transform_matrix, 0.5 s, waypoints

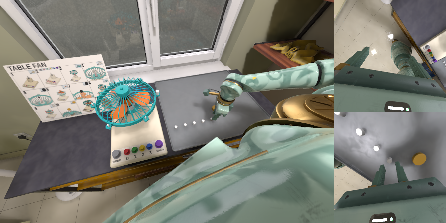R 267 -432 58, 0 0 -100, 64 -77 0, 29. L 305 417 386, 0 -1 -100, 28 -96 0, 110. Base. Head -34 55. Camera 136 -40 556, 48 -32 -82, -55 -83 0
right matrix: 0.767 0.642 -0.002 0.267 0.642 -0.767 -0.003 -0.432 -0.004 0.000 -1.000 0.058; gripper: 0.029
left matrix: 0.959 0.284 -0.003 0.305 0.284 -0.959 -0.005 0.417 -0.005 0.004 -1.000 0.386; gripper: 0.110
base: 0.000 0.000 0.000
head: -0.588 0.956

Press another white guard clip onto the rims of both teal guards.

right matrix: 0.766 0.643 -0.003 0.267 0.643 -0.766 -0.003 -0.429 -0.004 0.000 -1.000 0.025
left matrix: 0.959 0.284 -0.004 0.305 0.284 -0.959 -0.005 0.417 -0.005 0.004 -1.000 0.386
